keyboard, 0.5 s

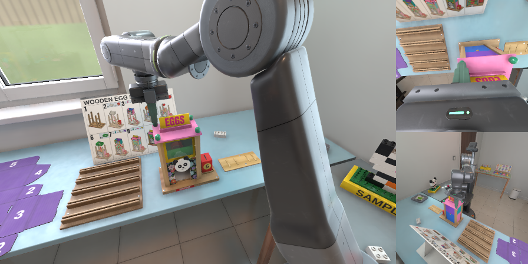R -159 287 537, -1 100 1, 96 1 28, 0. Base. Camera 1303, -2 54 84, 100 3 0

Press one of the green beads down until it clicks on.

> d29 r28 w10
